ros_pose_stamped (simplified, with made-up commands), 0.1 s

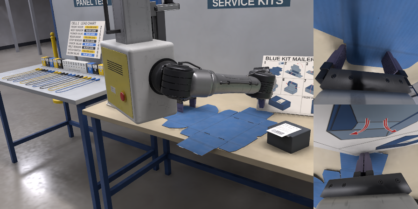R 682 -5 844, 21 12 -97, 51 -86 0, 0. L 399 271 814, -4 -1 -100, -96 -27 4, 94. Base. Camera -486 -1093 1416, 43 84 -33, 88 -48 -7
right_pose: {position: {x: 0.6823, y: -0.0054, z: 0.8445}, orientation: {x: -0.957, y: -0.265, z: -0.117, w: 0.032}}
right_gripper: {position: 0.0000}
left_pose: {position: {x: 0.3991, y: 0.2707, z: 0.8145}, orientation: {x: 0.796, y: -0.605, z: -0.014, w: 0.016}}
left_gripper: {position: 0.0940}
base: {forward: 0.0000, left: 0.0000, turn_left: 0.000}

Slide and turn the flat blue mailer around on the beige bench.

right_pose: {position: {x: 0.6838, y: -0.0028, z: 0.8402}, orientation: {x: -0.956, y: -0.265, z: -0.119, w: 0.033}}
right_gripper: {position: 0.0050}
left_pose: {position: {x: 0.3894, y: 0.2641, z: 0.8125}, orientation: {x: 0.801, y: -0.598, z: -0.019, w: 0.025}}
